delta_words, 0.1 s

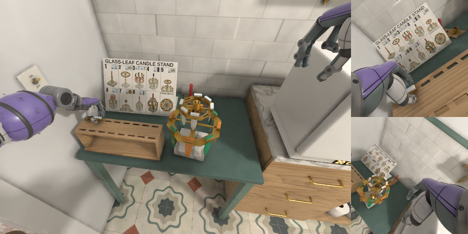R 279 157 298, 0 100 0, -10 0 99, 41, tips 15 19 124, 23 75 125, 7 75 126, -10 40 66. L -351 512 504, 0 100 -1, -15 -1 -99, 27, tips 15 -26 124, 24 -68 126, 7 -68 126, -10 -40 66. Base. Camera 1399, 0 71 70, 100 0 0

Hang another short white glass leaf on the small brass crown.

R right 0t500499500i500500500m500500500r500500500 L right 0 tipaway 0 close 3t500497500i500503500m499502500r500500500
